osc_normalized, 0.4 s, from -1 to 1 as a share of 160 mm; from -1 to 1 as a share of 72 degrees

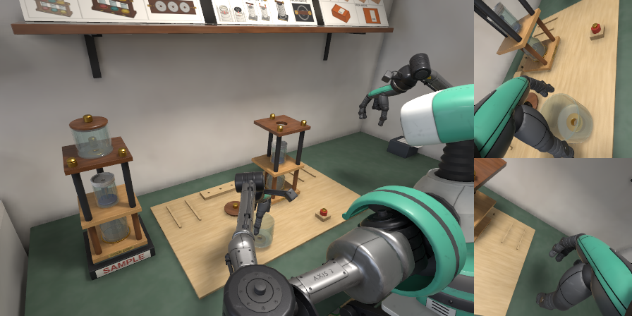R 436 -249 351, 0 0 -100, 98 -17 0, 64, tips 15 7 125, 24 86 125, 7 87 125, -10 40 66, -22 39 59. L 422 243 110, 0 0 -100, -63 78 0, 96, tips 15 9 124, 24 -103 125, 6 -103 125, -10 -40 66, -21 -39 60. Base. Camera -79 665 660, 74 -48 -46, -54 -84 2

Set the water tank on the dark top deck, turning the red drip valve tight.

[0.000, 0.000, 0.000, 0.000, 0.000, 0.000, -0.33, 0.000, 0.000, 0.000, 0.000, 0.000, 0.000, 0.000, 0.000, 0.000, 0.000, 0.000, 0.000, 0.000, 0.000, 0.000, -0.001, -0.005, -0.050, 0.000, 0.000, 0.000, -1.00, 0.000, 0.000, 0.000, 0.000, 0.000, 0.000, 0.000, 0.000, 0.000, 0.000, 0.000, 0.000, 0.000, 0.000, 0.000, 0.000, 0.000, 0.000]
